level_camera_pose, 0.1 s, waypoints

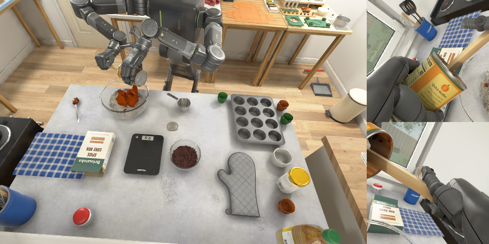R -360 631 718, -9 72 -69, -38 -67 -64, 0, tips 66 97 76, 23 44 58, 5 45 53, -13 42 47, -28 38 45. L -204 582 648, 0 98 -20, 68 14 72, 57, tips 17 -10 124, 20 -84 124, 4 -81 126, -13 -82 121, -27 -87 109. Base. Camera 865, 3 82 57, 100 -4 0
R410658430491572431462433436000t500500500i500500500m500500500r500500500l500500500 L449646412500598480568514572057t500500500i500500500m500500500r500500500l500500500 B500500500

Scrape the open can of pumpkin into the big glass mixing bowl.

R408655427479555419470418452000t499498504i501502499m500502500r500501500 L449646413508600494567499574043t502460491i500524497m500511498r500504499l499502501
